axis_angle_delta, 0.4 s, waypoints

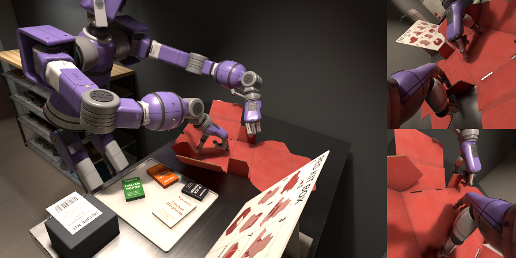R 556 44 12, 1 1 -100, 74 68 1, 74, tips 15 -16 121, 15 104 124, 6 44 74, -10 40 66. L 660 184 40, 25 4 -97, -24 97 -2, 10, tips 17 -29 106, 18 -65 108, 6 -43 74, -10 -40 66. Base. Camera 818 -703 558, -37 78 -50, 89 46 5

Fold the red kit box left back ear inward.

right position: -0.2 -0.3 -1.6; rotation: -0.64 0.66 0.40 1.0; gripper: 5.9; thumb: -0.3 0.8 0.2; index: 0.2 -1.2 0.3; middle: 0.0 0.0 0.0; ring: 0.0 0.0 0.0
left position: 0.2 0.1 -0.1; rotation: -0.21 -0.12 0.97 0.8; gripper: 0.3; thumb: 0.0 -0.5 0.0; index: 0.0 0.5 0.0; middle: 0.0 0.0 0.0; ring: 0.0 0.0 0.0
base: 0.0 0.0 0.0
